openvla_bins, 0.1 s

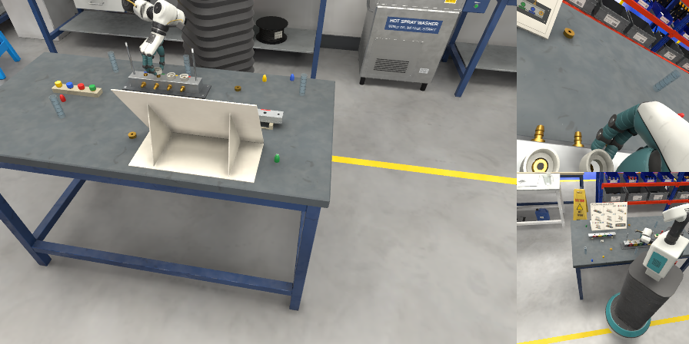R -413 -418 1429, -1 72 69, -58 56 -59, 27, tips 15 24 124, 24 67 125, 6 66 125, -10 43 56, -22 42 51. Base. Camera 1663, 1 -70 -71

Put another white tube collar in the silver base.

128 128 128 128 128 128 32 128 128 128 128 128 128 128 128 128 128 128 128 128 128 128 128 128 128
